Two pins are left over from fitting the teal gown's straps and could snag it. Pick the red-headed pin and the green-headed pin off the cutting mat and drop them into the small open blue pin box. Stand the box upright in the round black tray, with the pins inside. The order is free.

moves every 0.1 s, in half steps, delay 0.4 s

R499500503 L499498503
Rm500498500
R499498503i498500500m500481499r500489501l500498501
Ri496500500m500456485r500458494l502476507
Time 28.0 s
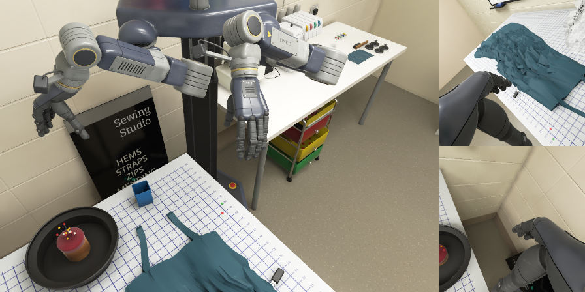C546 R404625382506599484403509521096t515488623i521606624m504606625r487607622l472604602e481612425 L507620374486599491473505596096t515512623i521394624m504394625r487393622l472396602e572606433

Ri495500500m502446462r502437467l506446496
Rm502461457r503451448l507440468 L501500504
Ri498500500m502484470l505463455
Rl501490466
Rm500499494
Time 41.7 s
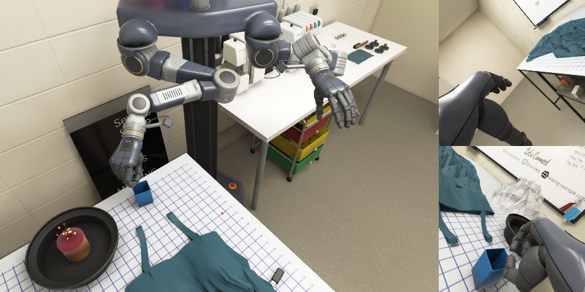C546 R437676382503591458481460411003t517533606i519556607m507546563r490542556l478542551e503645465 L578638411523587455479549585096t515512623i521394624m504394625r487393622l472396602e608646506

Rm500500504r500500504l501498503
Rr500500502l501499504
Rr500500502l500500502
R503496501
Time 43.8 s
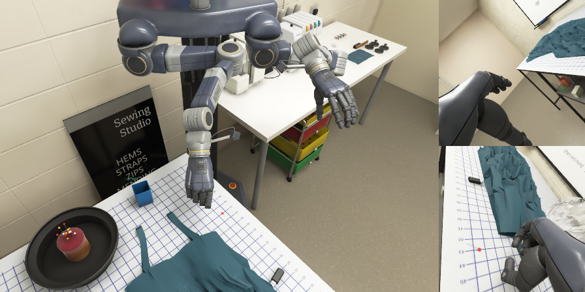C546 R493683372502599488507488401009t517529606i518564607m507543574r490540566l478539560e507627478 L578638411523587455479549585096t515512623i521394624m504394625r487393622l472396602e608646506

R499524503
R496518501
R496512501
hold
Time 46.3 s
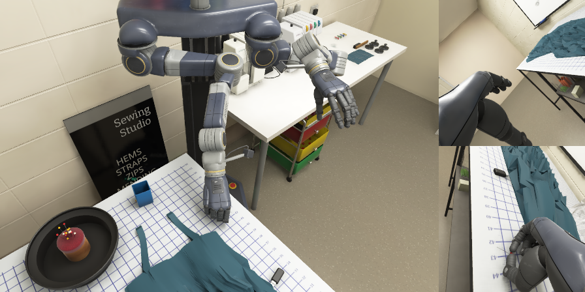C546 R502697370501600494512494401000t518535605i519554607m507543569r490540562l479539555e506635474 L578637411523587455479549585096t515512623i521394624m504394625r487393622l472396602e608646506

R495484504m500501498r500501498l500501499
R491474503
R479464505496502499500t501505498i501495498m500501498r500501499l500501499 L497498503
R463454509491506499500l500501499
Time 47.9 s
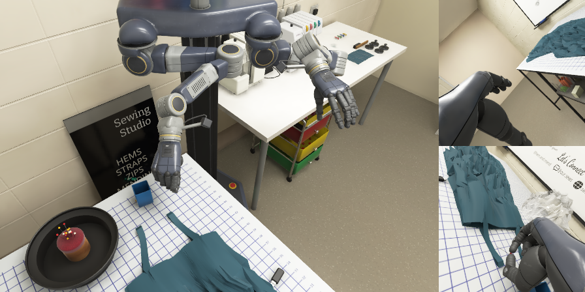C546 R466673376503596472493472404000t518535606i519553608m507545563r490542556l478542551e507630479 L578638411523587455479549585096t515512623i521394624m504394625r487393622l472396602e608646506

R449508512493506498500
R472512506496504499500
R489512504e494508496
hold
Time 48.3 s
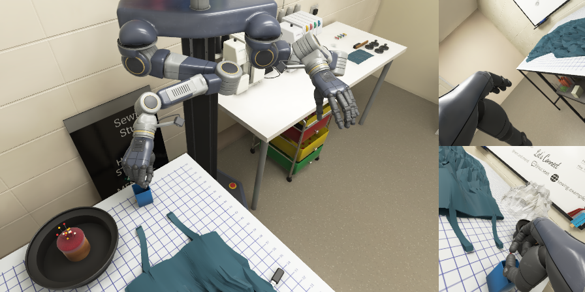C546 R445674380503592462484463409000t518535606i519553608m507545563r490542556l478542551e505643470 L578638411522587455479549585096t515512623i521394624m504394625r487393622l472396602e608646506

hold
R498500501
hold
Rt500503499i501497499
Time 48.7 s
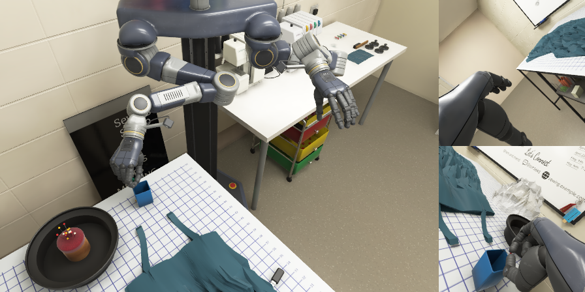C546 R438676381503591458481459411000t518535606i519553608m507545563r490542556l478542551e503648466 L578638411522587455479549585096t515512623i521394624m504394625r487393622l472396602e608646506

Rt500499500i500499500
Rt500498500i500502500
Rt500497500i499504500
Rt500495500i499509500m500500502r500499501l500499501
Rt500494500i499510500m500499506r501497503
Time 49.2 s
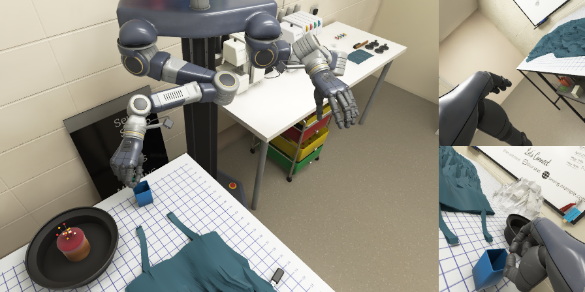C546 R438677381503591458481459411000t518535607i519553608m507545563r490542556l478542551e503648466 L578638411523587455479549585096t515512623i521394624m504394625r487393622l472396602e608646506

Rt500497500r500498506l501498505
Rm499500506l501499504
Rt500501500i500501499m499500506r500500503
Rr500500502l500500504
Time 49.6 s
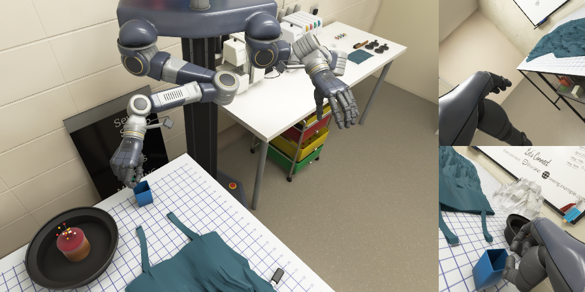C546 R438677381503591458481459410004t518532606i518558608m507545563r490542556l478541551e503648466 L578638411523587455479549585096t515512623i521394624m504394625r487393622l472396602e608646506

Rm500500502r500500502e494514502
Rm500500501r500500502l501499502e490536508
Rr500500502l501500501e483552512
Rr500500502e479556514
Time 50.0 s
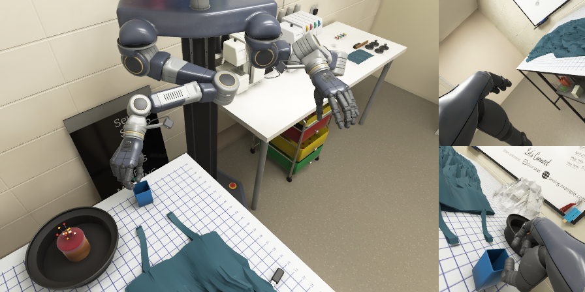C546 R438677381503591458481460410010t518529606i518565608m506544571r490540562l478540555e503648466 L578638411523587455479549585096t515512623i521394624m504394625r487393622l472396602e608646506

Rl500500501e477556512
R496500501499500498500e478548510
R496498501501504496500e486528507
R496496501500508494500e498506505
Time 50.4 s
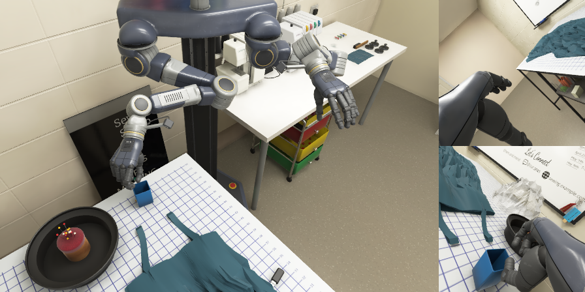C546 R438677381503591458481460410010t518529606i518565607m506543574r490540565l479539559e501655467 L578638411522587455479549585096t515512623i521394624m504394625r487393622l472396602e608646506

R499492503501512491500
R499488503502518487500
R496486501502524482500
R496486501503526480500
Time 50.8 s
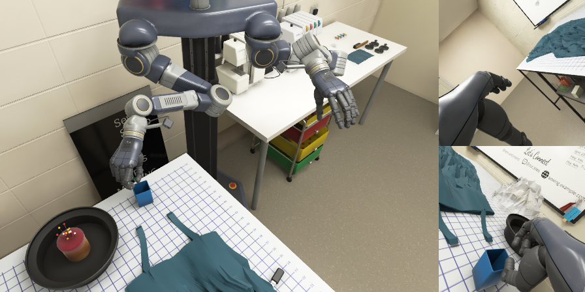C546 R438676381503591459480460411010t518529606i518565607m506543574r490540566l479539560e496664470 L578638411523587455479549585096t515512623i521394624m504394625r487393622l472396602e608646506

R496486501503528480500
R497486503502528480500
R497486503502528480500
R498486505503528480500
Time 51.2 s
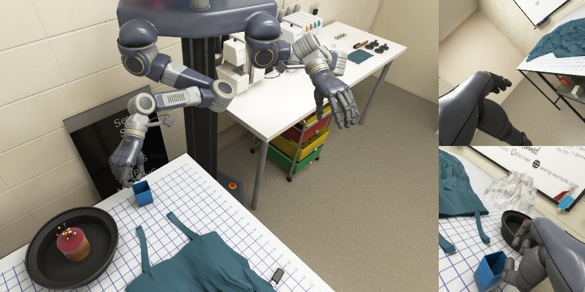C546 R438674381507591459464464414010t518529606i518565607m506543574r490540566l479539560e500658470 L578638411522587455479549585096t515512623i521394624m504394625r487393622l472396602e608646506

R499488504503528480500
R499488504504528482500
R500488506503528480500e506430511 Le500502500
R501490508502526480500e501440510
